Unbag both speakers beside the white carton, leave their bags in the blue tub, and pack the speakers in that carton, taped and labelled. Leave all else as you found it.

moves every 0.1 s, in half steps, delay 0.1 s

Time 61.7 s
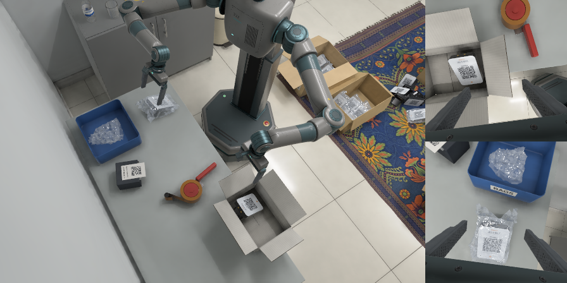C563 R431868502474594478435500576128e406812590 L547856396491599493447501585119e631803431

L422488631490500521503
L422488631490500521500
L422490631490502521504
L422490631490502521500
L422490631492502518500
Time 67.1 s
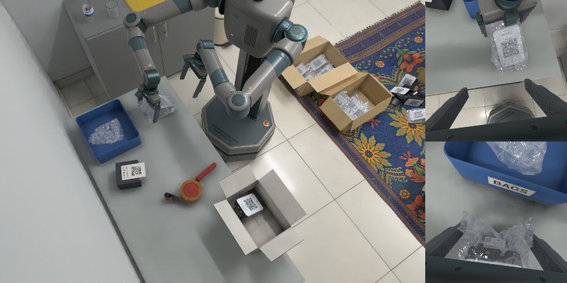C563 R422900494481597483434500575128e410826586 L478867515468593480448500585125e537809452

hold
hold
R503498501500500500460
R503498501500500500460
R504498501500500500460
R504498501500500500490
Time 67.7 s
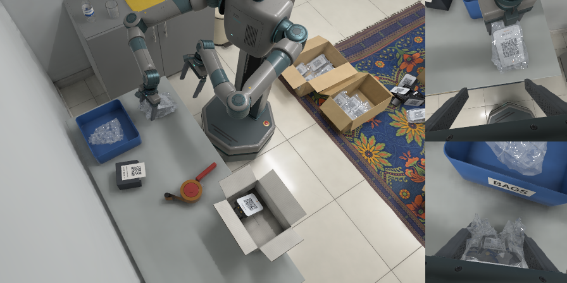C563 R422900494481597483434500575077e410826586 L478867515468593480448500585125e537809452

R504498499500500500490
R502496499500500500490
R502496499500500500490
R503496501500500500490
R503498501501500502490
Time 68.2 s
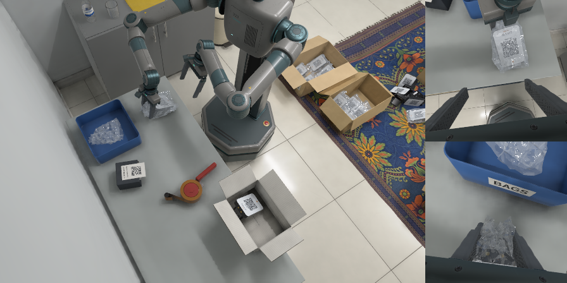C563 R422900493481597483434500575057e410826586 L478867515468593480448500585125e537809452

R503498501501500502490
R503498501500500500490
R503498501500500500490
R503498501500500500490
R503498501500500500490
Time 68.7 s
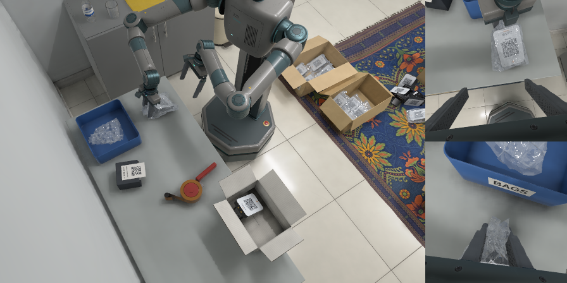C563 R422900494481597483434500575033e410826586 L478867514468593480448500585125e537809452

R502498499500500500490
R504496499500500500490
R504496499500500500490
R504496501500500500492
R503498501500500500494
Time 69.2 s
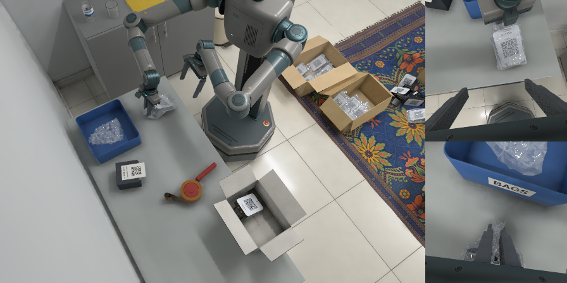C563 R422900493481597483434500575008e410826586 L478867515468593480448500585125e537809452

hold
R503498501500500500495
hold
hold
hold
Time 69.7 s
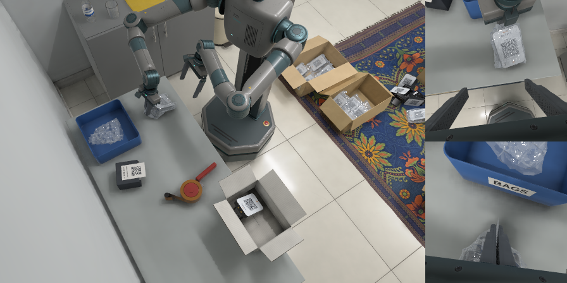C563 R422900494481597483434500575002e410826586 L478867515468593480448500585125e537809452

hold
hold
hold
R503492501499500503500
R505486502
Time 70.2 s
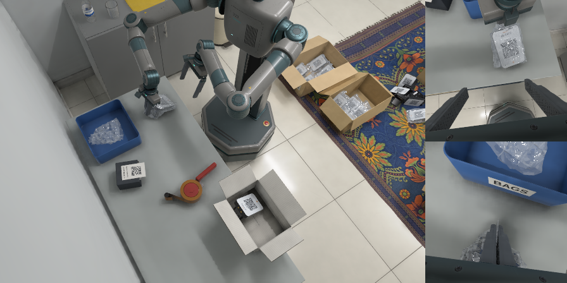C563 R422900494481597483434500575002e410826586 L478867515468593480448500585125e537809452

R506474506497500503500
R509464507497500503500
R512452510497500503500
R516444514498500505500
R518440515497500503500
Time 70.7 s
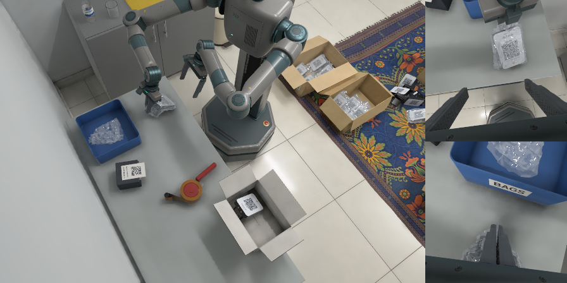C563 R423894495479596481434500575002e410824587 L478867515468593480448500585125e537809452

R518440515497500503500
R517438513499500503500
R515438512e492466496
R512438509
R506440504
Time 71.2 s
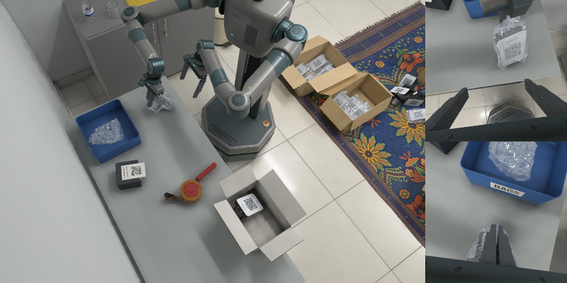C563 R426883497477595479434500575002e408820589 L478867515468593480448500585125e537809452

R502444499500500500500
R496446495
R491452493 L498502501500498500500
R487460488499500503500 L491508503500496500500
R483472483 L476520509499494503500
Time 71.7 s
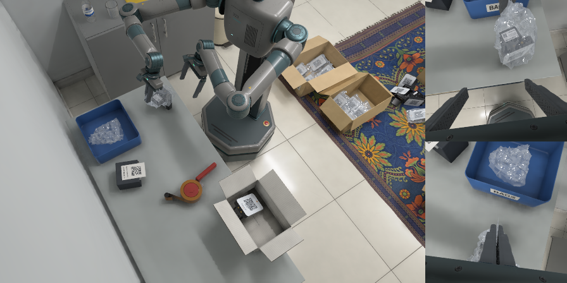C563 R425873497477595479434500575002e407814588 L478867514468593480447500585125e537809452

R480484480497500503500 L461532514497492503500
R477498477497500503500 L445544520498490505500
R474512475497500503500 L436552523498486505500
R477522478 L430558523496486506500
R481528482 L428560524496484506500
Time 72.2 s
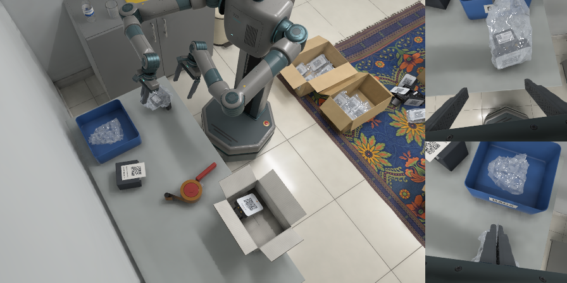C563 R420871492475594478434500575002e407813587 L468875518468592477442500581125e532814458

R486526486 L434556522496486506500
R492520490 L442548521496488508500
L457536516498492505500
L470524511499494504500
hold
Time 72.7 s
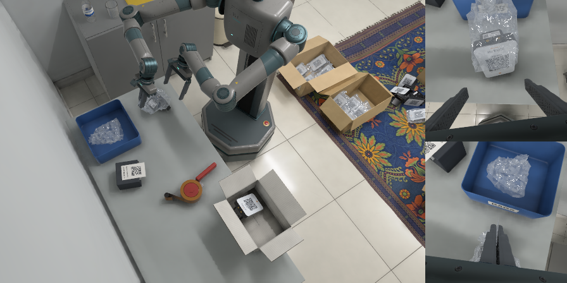C563 R417876490475594478434500575002e408815586 L456885522468590471435501576125e524821469

L494504502
hold
hold
hold
hold
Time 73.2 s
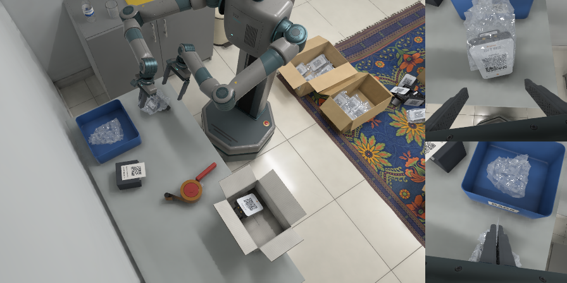C563 R417876490475594478434500575002e408815586 L454887522467590471434500575125e523822471

hold
hold
hold
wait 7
L497504497498498501500
L491510493497498503500
